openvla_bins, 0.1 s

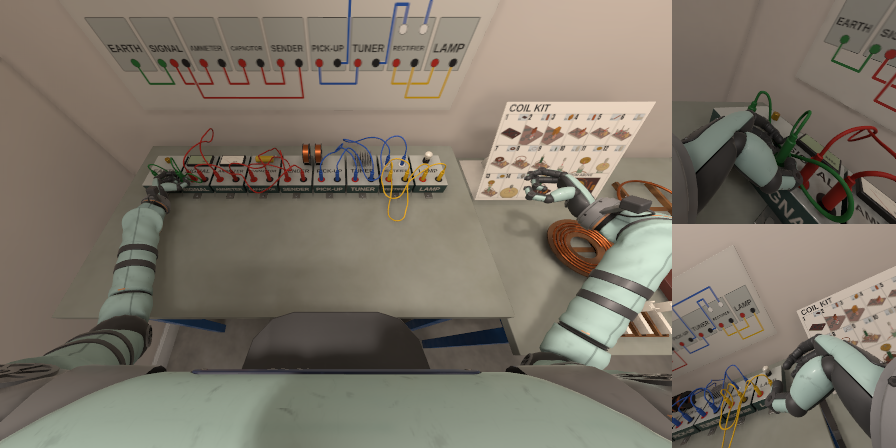R 410 -89 493, -85 -17 49, 42 -78 46, 11, tips 15 23 91, 14 56 91, 5 36 62. L -474 -150 698, 52 -55 65, 84 47 -27, 13, tips 14 -22 91, 14 -59 91, 5 -36 63. Base. Head 0 55. Camera 578, 0 -50 -86

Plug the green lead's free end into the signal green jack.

128 128 128 128 128 128 35 128 128 128 128 128 128 128 128 128 126 130 125 128 128 128 40 128 127 128 128 129 128 128 128 128 128 128 128 128 128
